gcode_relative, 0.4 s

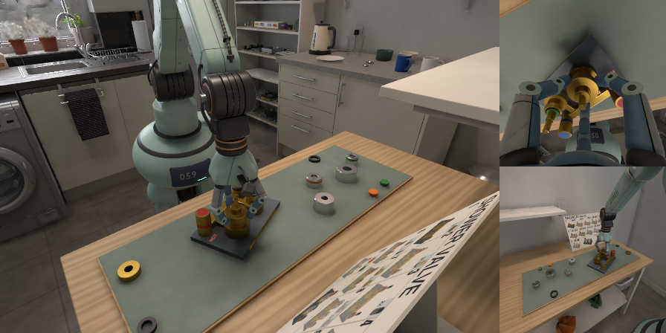R 466 -18 77, 0 0 -100, -62 -79 0, 42, tips 0 -29 146, 25 13 146, -24 18 146. Base. Camera 901 -203 469, -77 39 -51, 46 89 -2

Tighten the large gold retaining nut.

G91 G1 X-0.7 Y0.4 Z0.3 A0.0 B0.0 C0.0 S51.6
M100 (thumb) 0.0 -26.1 8.9
M100 (index) 32.6 10.7 13.4
M100 (middle) -22.7 26.4 12.3
